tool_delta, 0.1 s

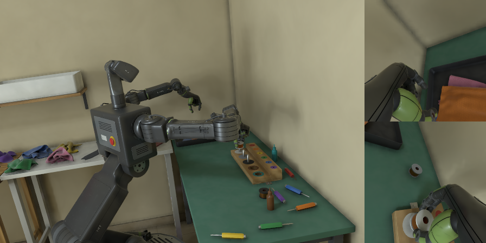R 221 591 1474, 0 100 0, 52 0 85, 34, tips 15 20 124, 24 68 125, 7 70 125, -10 43 56, -22 42 51. L 26 515 1955, 5 100 -1, -84 4 -54, 25, tips 15 -19 124, 15 -75 125, 6 -43 74, -10 -40 66, -21 -39 60. Base. Camera 663, -4 29 96, 99 12 0

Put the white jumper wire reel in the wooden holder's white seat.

R500500505500500500485t500510498i499495499m500494498r500500500l500500500 L500500500500500500499t500500499i500499500m500500500r500500500l500500500 B500500500
